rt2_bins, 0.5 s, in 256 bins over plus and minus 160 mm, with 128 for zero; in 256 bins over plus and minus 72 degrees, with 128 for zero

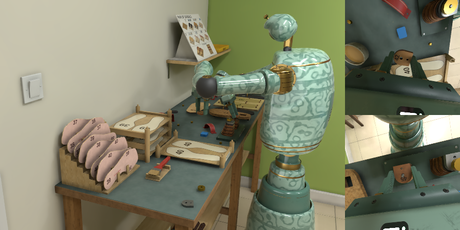R 305 -58 87, -41 1 -91, -1 100 2, 44. L 432 140 143, 0 0 -100, -89 46 0, 43. Base. Camera -78 1748 645, 37 -88 -30, -92 -39 2

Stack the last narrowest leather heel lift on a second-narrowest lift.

0 128 129 118 126 130 128 123 128 128 128 128 128 128 179 128 128 128
